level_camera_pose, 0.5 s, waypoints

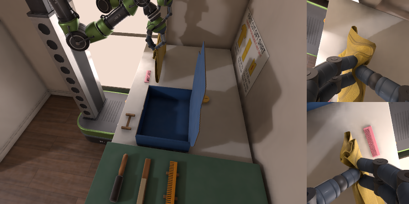R 3 499 791, -5 100 1, -93 -5 37, 0, tips 0 -6 141, 12 7 144, -12 7 144. L 53 499 1094, -6 100 1, 100 6 6, 0, tips 0 6 142, 12 -9 145, -12 -8 145. Base. Camera 730, -1 76 65, 100 2 0
R501625448495600501407495537000t500500500i500500500m500500500 L513625523494600501600506506000t500500500i500500500m500500500 B500500500

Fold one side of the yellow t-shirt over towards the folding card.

R506628447t500515492i500485493m500486493 L519627523t500483491i500516493m500515493
